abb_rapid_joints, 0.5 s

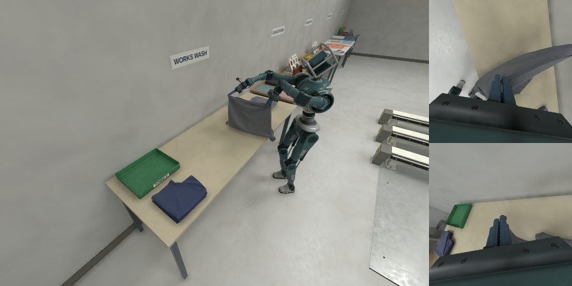R joints 94 30 -92 74 -132 52 -97, 730 -168 382, 83 3 -55, -20 -92 -34, 2. L joints 115 36 -96 122 -93 80 -66, 421 79 390, 42 -9 -90, 39 -88 27, 4. Torso joints 500. Base. Camera 858 1512 1110, 2 -78 -62, -100 -1 -2
T_ROB_R: MoveAbsJ [94.0,30.4,-92.5,74.5,-131.8,52.0,-97.5], vmax, fine, tool0;
T_ROB_R: g_MoveTo 2.0;
T_ROB_L: MoveAbsJ [115.2,36.0,-95.6,122.5,-92.6,80.0,-65.8], vmax, fine, tool0;
T_ROB_L: g_MoveTo 3.7;
Set_torso [499.8];
Set_base [0.0,0.0,0.0];

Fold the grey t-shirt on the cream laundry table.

T_ROB_R: MoveAbsJ [94.0,31.5,-92.5,75.7,-131.9,52.1,-97.3], vmax, fine, tool0;
T_ROB_R: g_MoveTo 1.0;
T_ROB_L: MoveAbsJ [115.2,35.1,-95.4,122.7,-92.4,80.1,-64.7], vmax, fine, tool0;
T_ROB_L: g_MoveTo 5.6;
Set_base [4.5,5.0,0.0];
